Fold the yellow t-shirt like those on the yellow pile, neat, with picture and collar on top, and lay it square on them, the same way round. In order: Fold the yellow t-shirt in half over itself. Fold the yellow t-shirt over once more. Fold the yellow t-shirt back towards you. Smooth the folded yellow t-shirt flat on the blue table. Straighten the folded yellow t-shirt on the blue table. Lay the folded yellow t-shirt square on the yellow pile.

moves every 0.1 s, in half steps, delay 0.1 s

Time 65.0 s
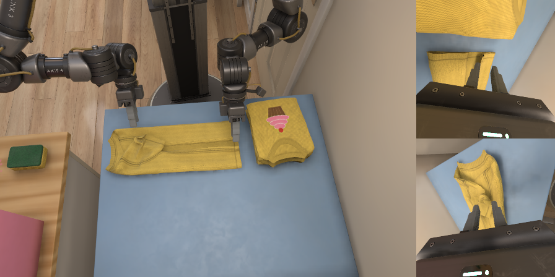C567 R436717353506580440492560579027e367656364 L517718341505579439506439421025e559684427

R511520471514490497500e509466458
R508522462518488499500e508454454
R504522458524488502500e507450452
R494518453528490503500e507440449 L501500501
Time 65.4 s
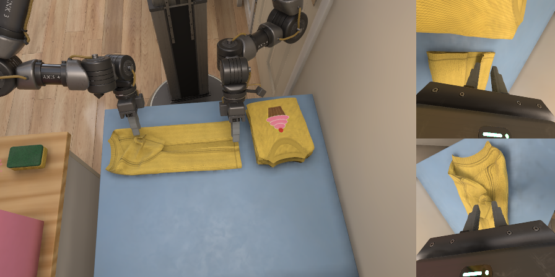C567 R438721347510585449487552584027e368650356 L517718341505579439506439421025e559684427

R484512452532492505500e508432448
R476504449534496506500e508428448
R469494450534500509500e508426451
R464482451534506509500e508426456
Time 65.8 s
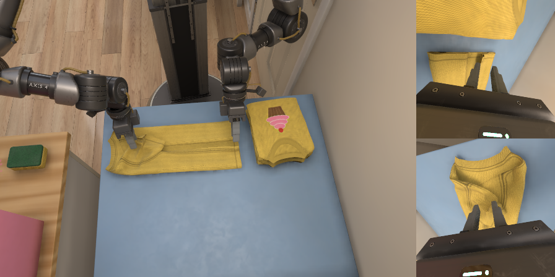C567 R435723338509594469482533593027e369638346 L518718341505579439506439421025e559684427

R463470458534508509500e508426462
R463464464532510508500e506432469
R467460471527510508500e503438475
R472464477522510506500e503448480
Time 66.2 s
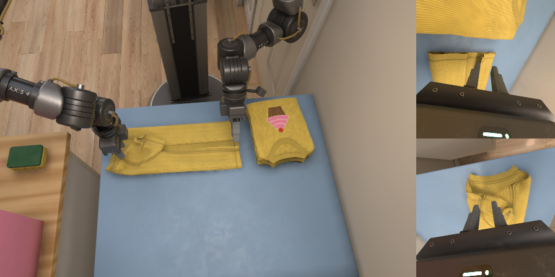C567 R427717329503599490486511598027e370623339 L518718341505579439506439421025e559684427

R481468483517510503500e503458486
R488478490511508503500
R494488497
hold
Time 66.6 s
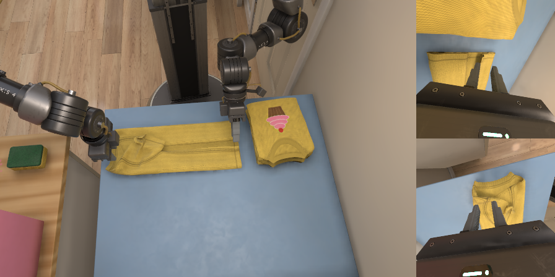C567 R424711326500600500492500600027e370615336 L518718341505579439506439421025e559684427

R500500500
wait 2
R500506500500500500495 L503502489510500502495
R500514500500500500492 L505506479520500503491
R499518499 L505506473525500503500
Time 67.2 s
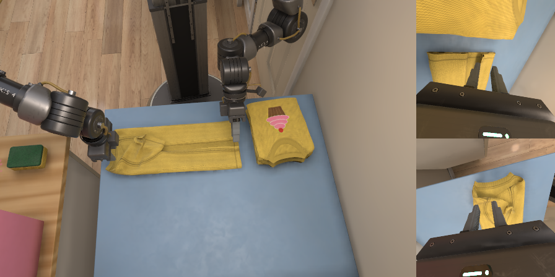C567 R424712326500600500492500600027e371615336 L518718340505580441506440420025e559684427

R500520497500500500496 L505508476528500503496
R500518497 L503508477527500502500
R500518500500500500496 L503508480527500502500
R499518499 L503510480527500502500
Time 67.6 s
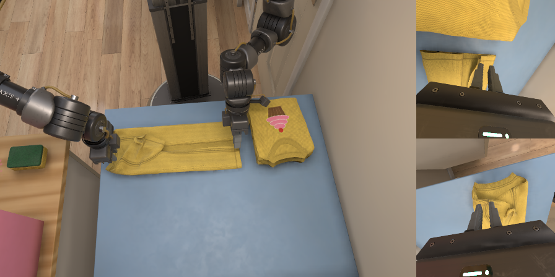C567 R423716326500600500492500600011e372618336 L519720335503591458508458410012e548684421

R499518499 L503512483527500502497
R500518497 L502518484525500503500
R500520497 L502520487524500502500
R499528493 L500524497520500503500
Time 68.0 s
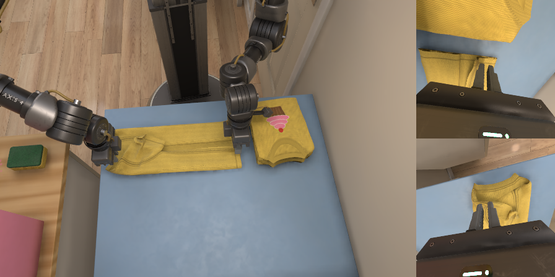C567 R423719326500600500492500600011e372619336 L519722332502596473508473404008e542683415

R497534489500498500503 L498522507514500500500
R496532484 L498522518
R495524483 L498518521
R495520483499500499494 L499518523
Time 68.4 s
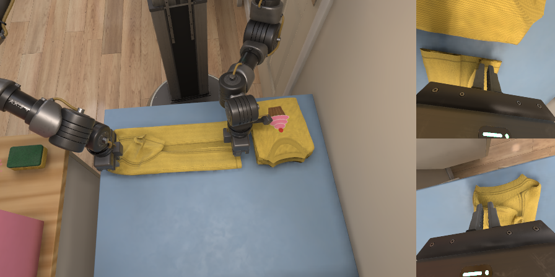C567 R423725323500600500491500600014e374623337 L519727333502599484508483402008e538682412

R495520483 L498516524
R495522483 L499516523
R496520482 L498516521
R497512489 L498512513
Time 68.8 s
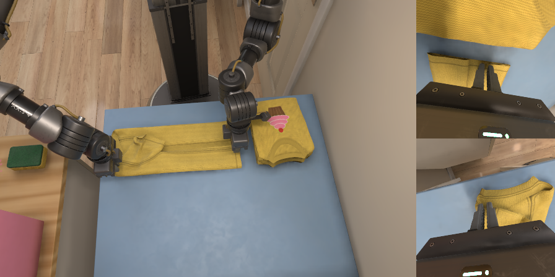C567 R422729320500600500491500600007e374625337 L519730337502599483508483402008e539683417

R499506496
hold
R500498500
R501486501 L500486503
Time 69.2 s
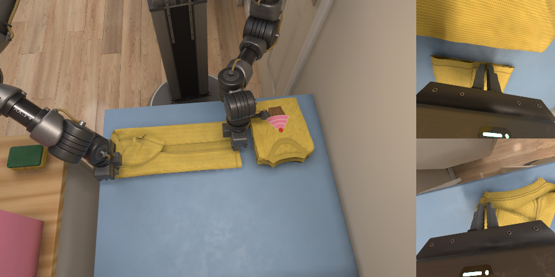C567 R421731318500600500491500600007e375626337 L518732339502599483508483402008e538684419

R501470501 L500472503
R501462501 L500464503
R501462501e493472493 L501466504
R500476503 L500476503
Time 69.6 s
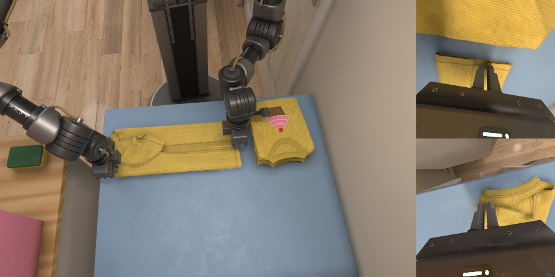C567 R421726319500600500491500600007e374623337 L518727339502599483508483402008e542684417

hold
hold
hold
R510496516501494501500 L499498501500504500500
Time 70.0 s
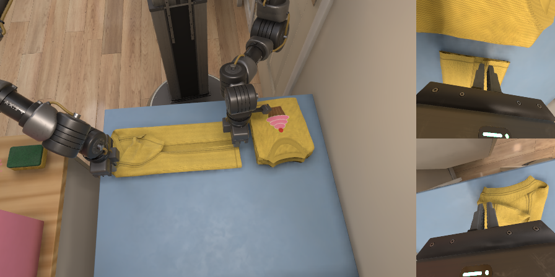C567 R421723319500600500491500600007e373621336 L518724340502599483508483402008e544683416

R519492532501486501500 L500498503500508500500
R530492549500480500500 L500496506500512497500
R534492559500478500500 L500496506500512497503
R537496567500480500500 L498494507500516497500
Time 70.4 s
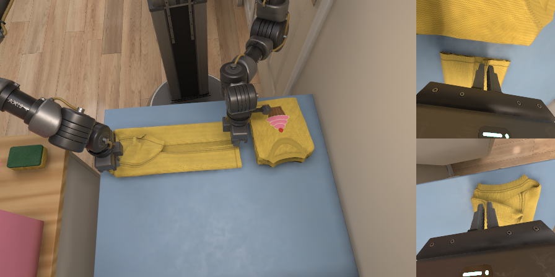C567 R425722324500600500483500599007e374621336 L518724340501599483504483401008e545683417

R535498566500480500500 L497494508500518497500
R538504566501480499500 L498494510500522494500
R537508562500480500500 L500494511500524494504
R534510556500480500500 L498492513499528493500
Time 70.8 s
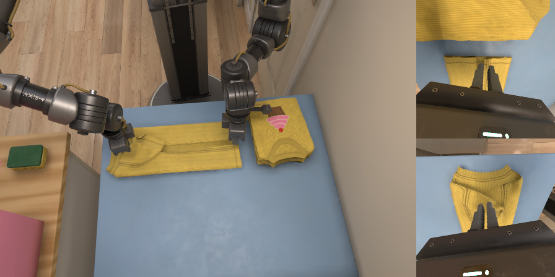C567 R433722338500600500468500595007e380625335 L518723342502599483489483402015e547684418

R526510544500480500500 L495490513497530494500
R515514527 L495490513499532493500
R505518514500494500500 L497490514500532494503
R501522507 L497490514500530494500
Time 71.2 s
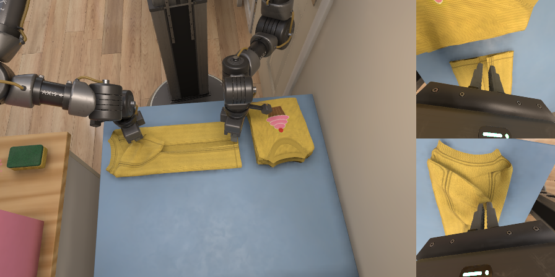C567 R437725346500600500458500591007e384628335 L517721344503598481468483407018e550684420

R503522506 L495490513500530494500
R503522506 L497490511499530493500
R503520506e506508503 L498490513499532493504
R498514504 L498492513499532493500
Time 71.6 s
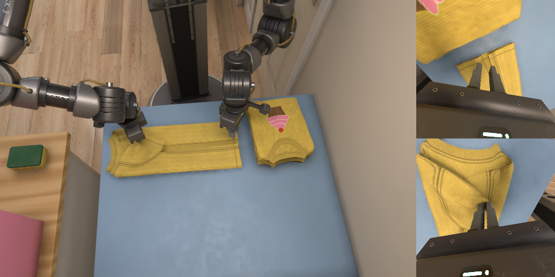C567 R438728347500600500458500591007e385631335 L517719346503598480451484414018e551684421

R501504501 L495490513500530494500
R503488500500496500500 L495492513500530494500
R504474499500492500500 L495490513499530493504
R506464497500490500500 L497490514499532493500
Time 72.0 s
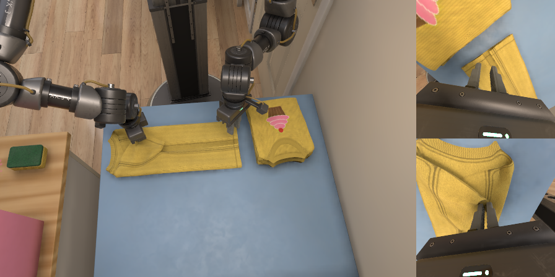C567 R438730347500600500457500590007e385631335 L516717349503598479434486426022e552684423

R506464497500492500500 L498490513499530493500
R504476499500494500500 L498494510
L498498504501508499500
hold
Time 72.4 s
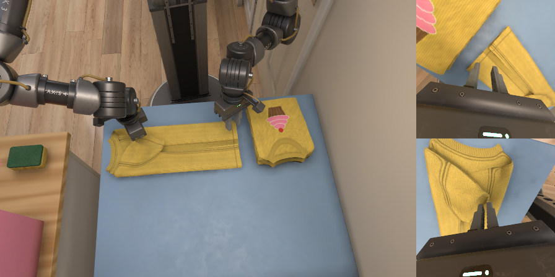C567 R439723347500600500452500588007e386627334 L516716351504597478421489440026e554684425

L499500499500500500500
L500500500
hold
hold
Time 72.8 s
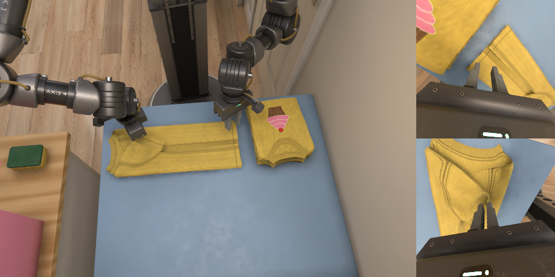C567 R439723347500600500452500588007e386627334 L515716351504597478420489441026e554684425

R510498499501488499505 L498496504500512497503
R523496495501474499503 L497492511500524494504
R537492492501466499500 L497490514500530494500
R546492490503466500500 L497490514500530494500
